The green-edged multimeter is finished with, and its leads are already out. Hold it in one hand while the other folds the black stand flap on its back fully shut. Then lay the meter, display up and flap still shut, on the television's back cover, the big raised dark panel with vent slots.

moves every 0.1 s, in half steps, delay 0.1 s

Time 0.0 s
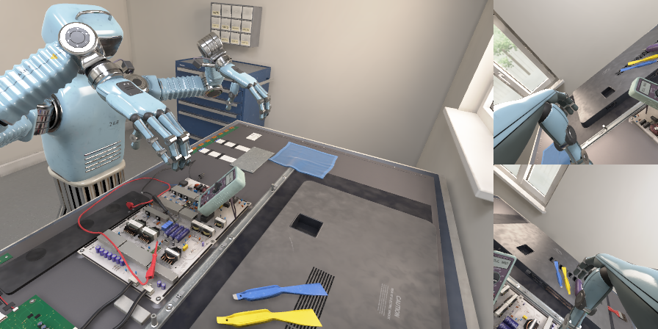C529 R461569381500600500588500453108t516523626i525655627m507655627r489656622l472656603e375564361 L507576481500600500412500547108t516477626i525345627m506345627r489344622l472344603e468575559

hold
Rt507504501i500504499m500501500
Rt536527500i501518492m500513499r500505499
Rt560558483i502532480m499537490r498520493l496505495
Rt555583457i503539468m498545482r495533484l491510490
Rt516588438i503531468m498545469r493538476l486517478
Rt486563450r494529475l487516477
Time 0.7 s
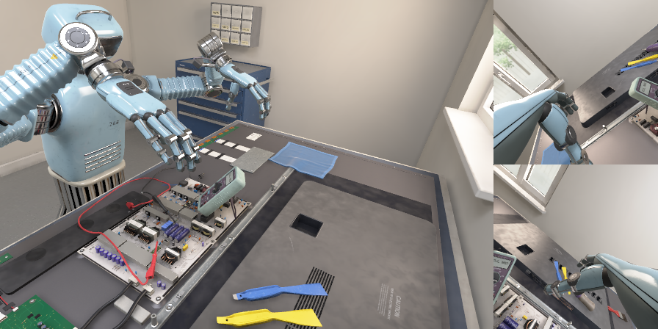C529 R461569381500600500588500453089t583590601i528693602m505697615r485683612l467662598e375564361 L507576481500600500412500547108t516477626i525345627m506345627r489344622l472344603e468575559

Rt477533473i501506490m500514483r496517480l491512481
Rm500505492l496505491
Rt494504497m500502496l498502495
Rt495503498l499502496 L500502496502502499500
Rt495503499l500501498 L499510476505510493500
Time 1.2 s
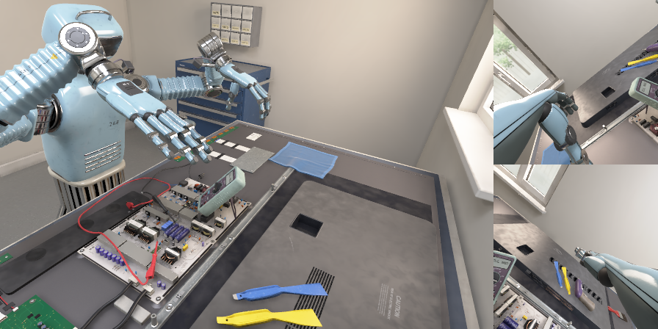C529 R461569381500600500588500453057t562638562i529704587m505717592r480706588l456675578e375564361 L507576481500600500412500547108t516477626i525345627m506345627r489344622l472344603e468575559

L495522442511524483500
Rl500499501 L484534405519542472500
Ri500500501 L468540374525556462500e528518438
L446542352528566454500e531516425
R498498501i500500501 L420542343527574448500e528518415
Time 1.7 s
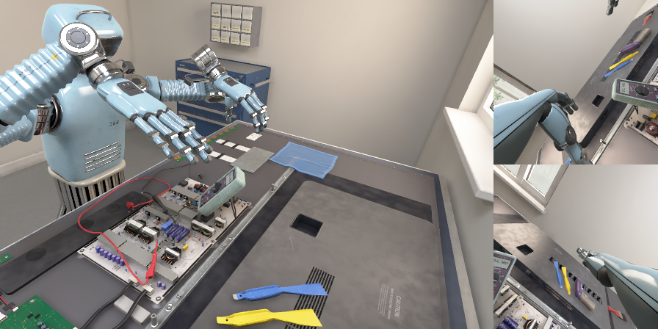C529 R461569381500600500588500453054t558640561i529704587m505717592r480706588l455676576e375563361 L504583462522597511430507571108t516477626i525345627m506345627r489344622l472344603e473579549

Ri500500499 L401540349523576445500e522516416
Ri500500499 L390532370518570448500e516512426
R498500501 L395526402513560455500e509508439
L421518435508544469500e506506459
Ri500500501 L457510469503524485500e502504483
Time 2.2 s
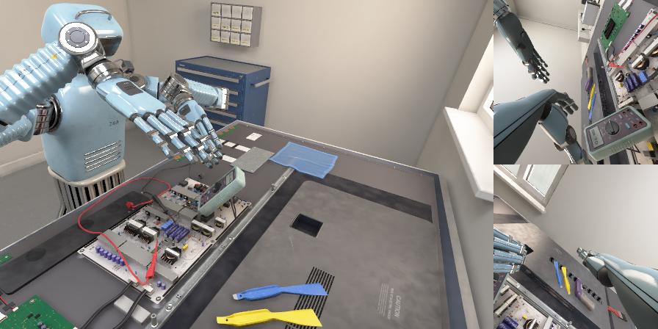C529 R461569381500600500588500453054t558640561i529704587m505717592r480706588l455676576e375563361 L481591425569572500491509599108t516477626i525345627m506345627r489344622l472344603e479582527

L484502490500510496500
Ri500500501
hold
hold
Ri500500499 L507528501t500495500i500505500m500505500r500505500l500503502
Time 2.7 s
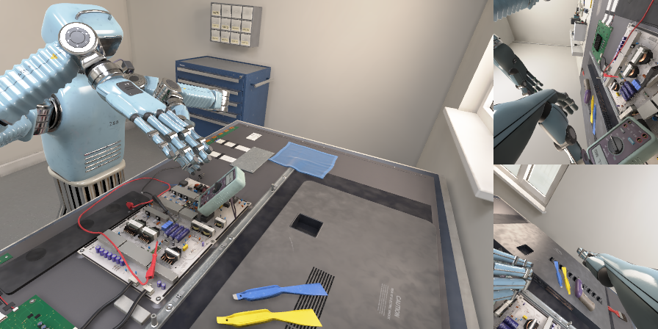C529 R461569381500600500588500453054t558640561i529704587m505717592r480706588l455676576e375563361 L475592420574567493503507600108t516477626i525345627m506345627r489344622l472344603e479582524

L513558502
L520576503t500495500i500505500m500505500r500505500l500502502
L522582504t500496501i500503501
L524582503t500499500i500501500
L524580503
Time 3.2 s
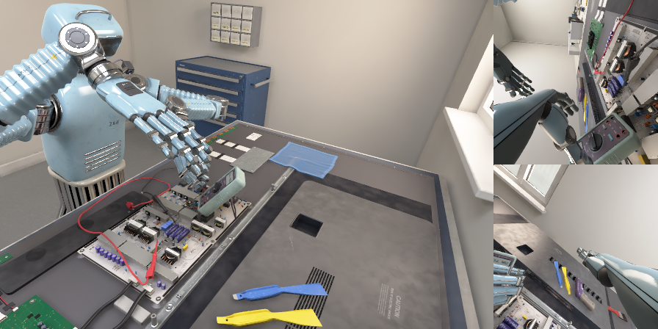C529 R461569381500600500588500453054t558640561i529704587m505717592r480706588l455676576e375563361 L479607421574567493503507600105t516472627i525351628m506350627r489350622l472347605e477592529

L522566502
L517548502
L512532501
L509520500
L503510501
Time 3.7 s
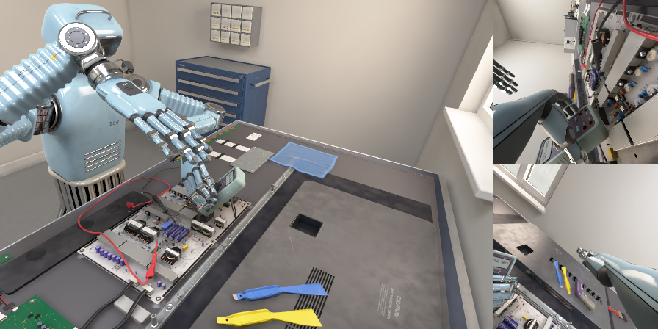C529 R461569381500600500588500453054t558640561i529704586m505717592r480706588l455676576e375563361 L485624421574567493503507600104t516471626i525351627m506350627r489350622l472347606e474602534

L501502502
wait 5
L498498501
hold
L500498500
L500498500
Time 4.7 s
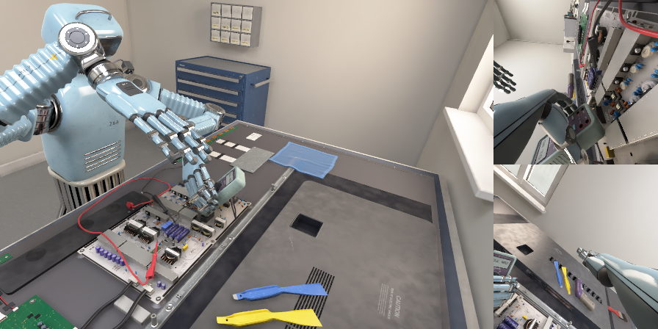C529 R461569381500600500588500453054t558640561i529704586m505717592r480706588l455676576e375563361 L485625421574567493503507600104t516471626i525351627m506350627r489350622l472347606e473603534

hold
Lt500496502i500512500m500512500r500512500l500510501
Lt500490502l500511501
Lt500488501i500512500m500512500r500512500l500511499
Lt500489500i500512500m500512500r500512500l500509498
Li500505500m500510500r500505500l500510499
Li500499500m500499500r499500500l500504500
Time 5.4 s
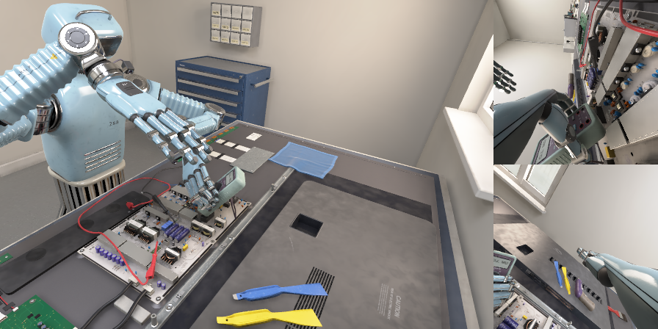C529 R461569381500600500588500453054t558640561i529704586m505717592r480706588l455676576e375563361 L485625421574567493503507600079t516461629i525365627m506365627r489365622l473361607e473603534

Lt500500501i500502500m500501500r500501500l500504500
Lt500492503i500511501m500506500r500502500
Lt500486503i499518501m500511500l500503500
Lt500483501i499516500m500509500r500504500
R497504504500496500500 L501488502499498503500r500504500l500501500
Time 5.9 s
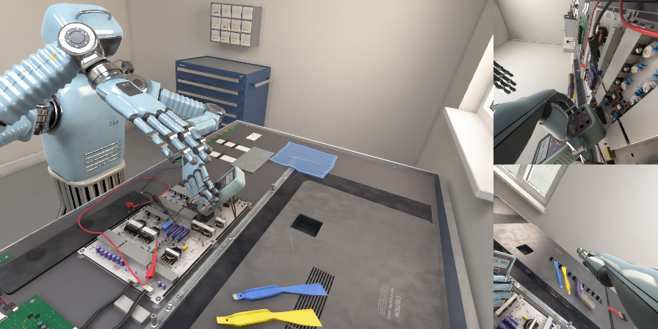C529 R461569381500600500588500453054t558640561i529704586m505717592r480706588l455676576e375563361 L485625421574567493503507600076t516460630i525369628m506368627r489366622l473369606e473603534

R496514505500490500500 L503466501498498505500i499515500r500505500e511472499
R491522505500484500500 L505442502497496511500m500508500e515456499
R486530507500478500500 L511426503493492522500m500508499e513450500
R485534510499476498500 L515424503491490530500
R485538510502474499500 L518434504489490531500
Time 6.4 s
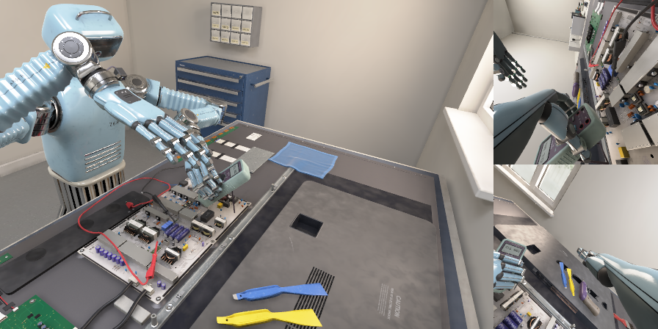C529 R459574382500600500593500464054t558640561i529704586m505717592r480706588l455676576e369567359 L487615422567574493499510599073t516458630i525369628m506369628r489368622l473370606e476595534

R487538509502474499500 L518446504489490531500
R487538509500474500500 L519454506491490530500
R487538509500474500500 L519458506491490530500
R487538509500476500500 L519460506489488531500
R488540511500476500500 L519462506489488531500
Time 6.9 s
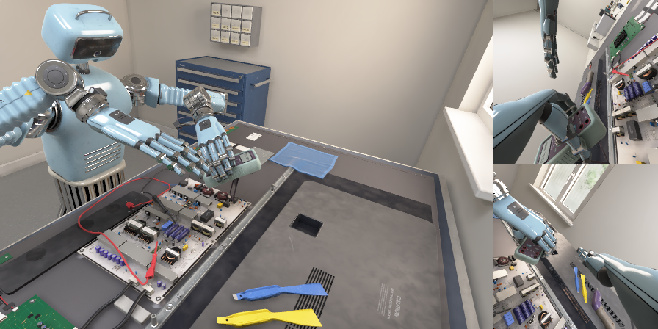C529 R455586385501600500600499491054t558640561i529704586m505717592r480706588l455676576e355574358 L491600423539592491483517597073t516458630i525369628m506369628r488368622l473370606e477587535

R488540511502474499500 L519466506491490530500
R488540511502474499500 L519468506491490530500
R487542509500476500500 L519468506489490531500
R488544511500476500500 L519470506491490530500
R489544513500474500500 L521474505491488530500
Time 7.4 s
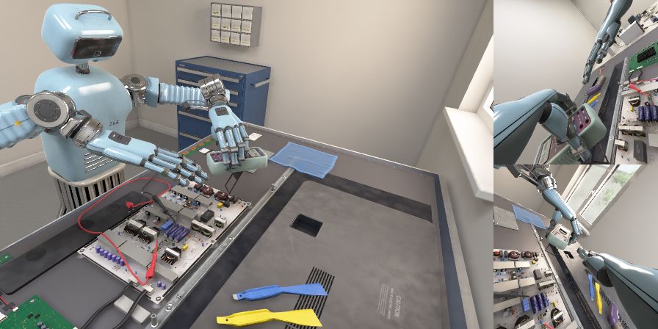C529 R452596387501600500599499513054t558640561i529704586m505717592r480706588l455676576e349579358 L495593424513598485470519594073t516458630i525369628m506369628r488368622l473370606e477585535

R490546514501474502500 L519474506489488531500
R490548514501476502500 L520476508491490530500
R490552516500476500500 L520476508491490530500
R490556519500474500500 L519476506490490532500
R493556522500478500500 L516480505491490530500
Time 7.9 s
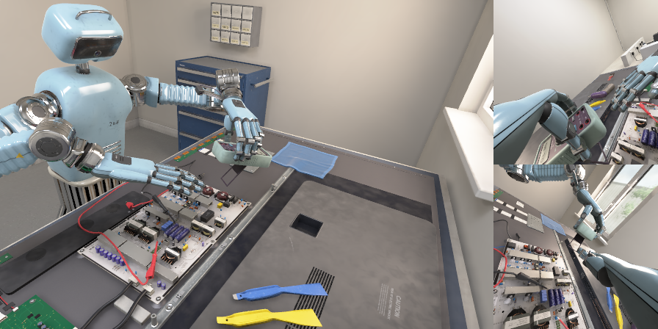C529 R450609391501600500593499537054t558640561i529704586m505717592r480706588l455676576e346587359 L499586425486596476455515588073t516458630i525369628m506369628r488368622l473370606e477584534

R498552522500482500500 L514484506492490524500
R500542518500488500500 L512486505494492519500
R503530514500494500500 L508490503496496513500
R503518510 L505492502497498508500
hold
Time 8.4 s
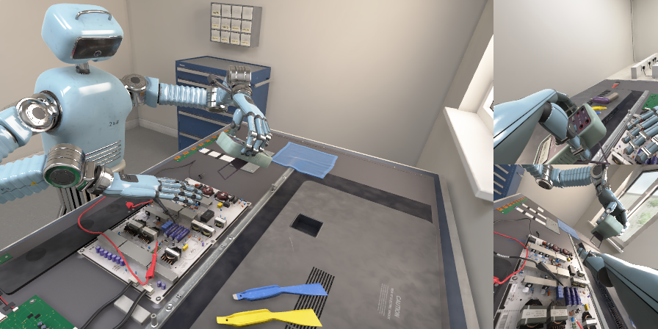C529 R450623396501600501586499551054t558640561i529704586m505717592r480706588l455676576e348596360 L502582425466588468446510584073t516459630i525369628m506369628r488368622l473370606e477585533

L499496503
R498500501
R498500501
R508502507
R524506517
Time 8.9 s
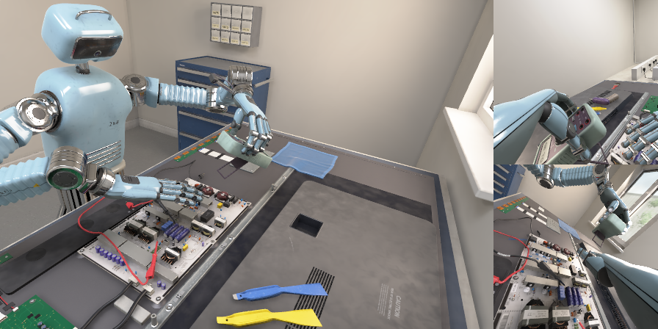C529 R450623397501600501586499550054t558640561i529704586m505717592r480706588l455676576e348596360 L503582425465588468446509584073t516459630i525369628m506369628r488368622l473370606e477585533

R542510525499500503500
R556512534500498504500
R564508541
R565504543499500503500
R554488535 L498496501500500500500
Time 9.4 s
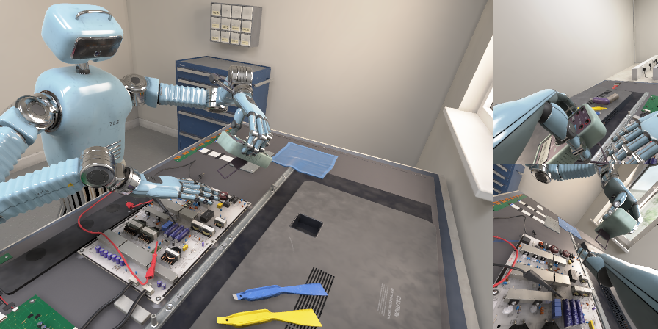C529 R462626404498600501586501551054t558640561i529704586m505717592r480706588l455676576e364601362 L503582425465588468446509583073t516459630i525369628m506369628r488368622l473370606e477585534

R533470521
R514458509499500498500
R497456499
R493456495
R491456496
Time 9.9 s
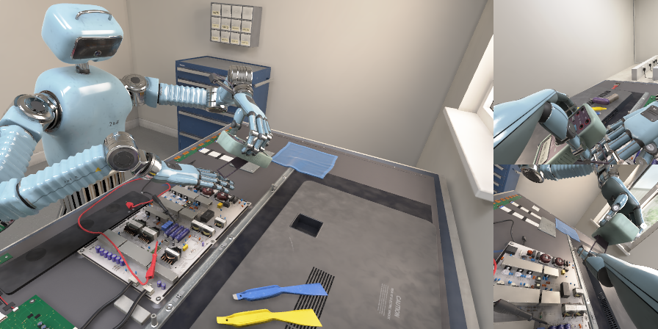C529 R470619409497600500586503551054t558640561i529704586m505717592r480706588l455676576e375598363 L503582425465588467446509583073t516459630i525369628m506369628r488368622l473370606e477585533

R494454497
R497456499
R503456501m500501500
R505460504
R508460507
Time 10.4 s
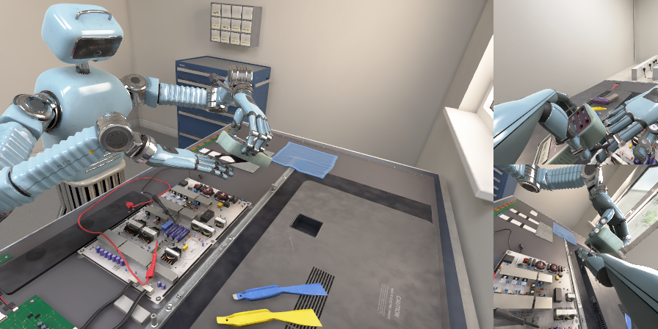C529 R469606408497600500586502551055t558640561i529704586m505718591r480706588l455676576e378591362 L503582425465588468446509583074t516459630i525369628m506369628r488368622l473370606e477585533

R511462508m500500499
R511466508i500500501m500499500
R510470506
R507472505m500501498
R507472505
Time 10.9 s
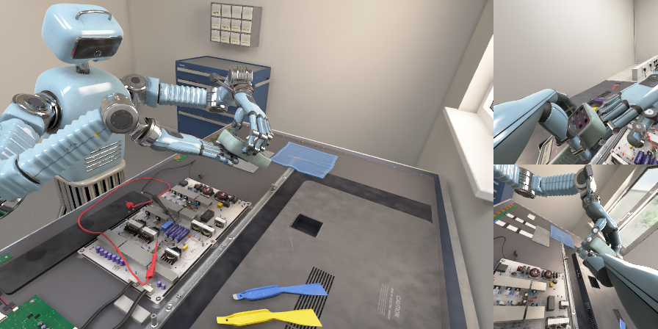C529 R472597410497600500586503551053t558640561i529704587m505715595r480706588l455676576e383587363 L503582426465588467445510583073t515458630i524369628m506369628r488368622l473370606e477584534

R506476503i500500499
R505478504m500505492 Lr501504501
R505482504
Ri500502496
Rr501500499
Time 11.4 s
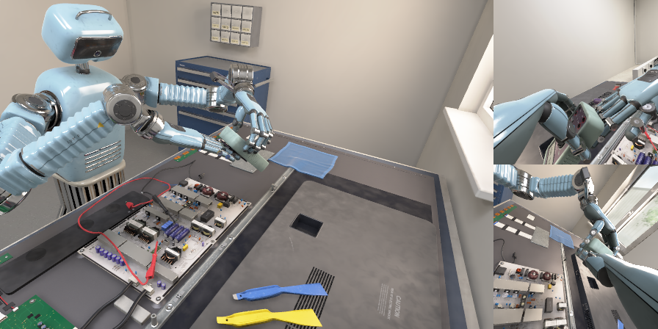C529 R472594410495600499586505551051t558640561i529702590m505714598r480706588l455676576e385585364 L503581426465588467445510583073t515458630i524369628m506369628r489369623l473370606e477584534

Rm499507487r501500498
Rm499508486
R505484504i500503495m499506488r501501498
R505480506m499507487r501500500
R508476507m499508485
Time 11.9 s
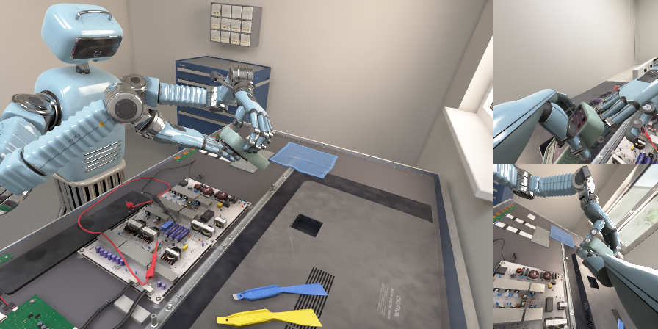C529 R472594410494600499586506551052t558640561i529703589m505715597r480705589l455676576e386584364 L504580426466588467445510583073t515458630i524369628m506369628r489368623l473370606e477584534

R507476505i501503495m499509484r501500500
R507476505m499508484r501500500 L491512496
Ri501503494m499507486
Rm499508484r501501500
Ri501504493m499509481
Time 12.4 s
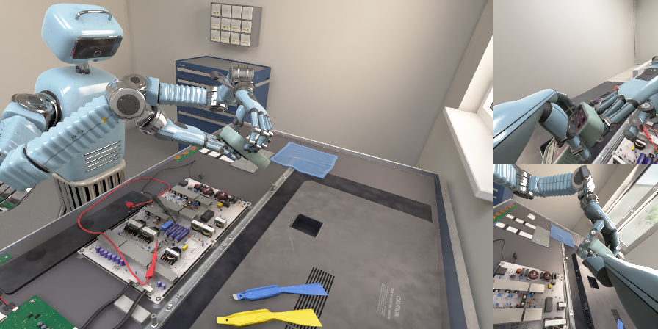C529 R473593410492600498586508551052t558640561i529703589m505715598r480704590l455676576e387583364 L504580426466588467445510583073t515458630i524369628m507369628r489368623l473370606e478584533

Ri501504493r501502498 Lt503486500
R496492500i501504493m499509480r500501498
R478510489i501504493m499509479
R458522475i501504493m499509479 L494512489504498498500
R442524463i501501498m500507482r499500500 L504506478506494495500r500503500
